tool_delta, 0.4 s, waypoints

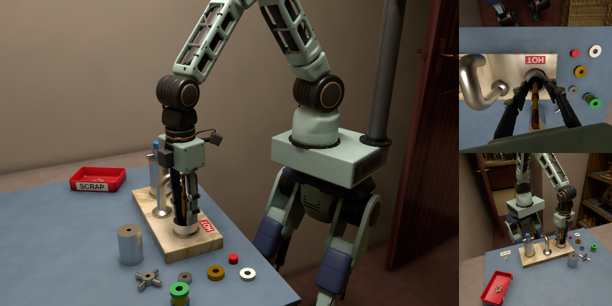R -103 483 806, 1 100 1, 65 0 -76, 45. Base. Camera 581, 0 39 92, 100 0 0

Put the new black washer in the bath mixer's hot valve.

R500500475500500500500 B500500500
